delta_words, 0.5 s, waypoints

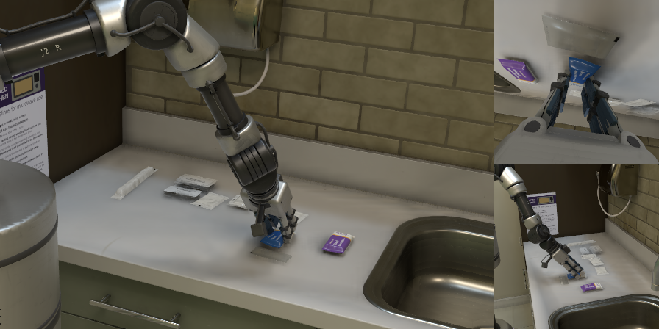R 104 737 1541, 28 78 56, -90 0 44, 29. Camera 768, 2 36 93, 100 -5 0

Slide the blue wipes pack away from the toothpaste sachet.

R up 38 tipaway 0 close 1
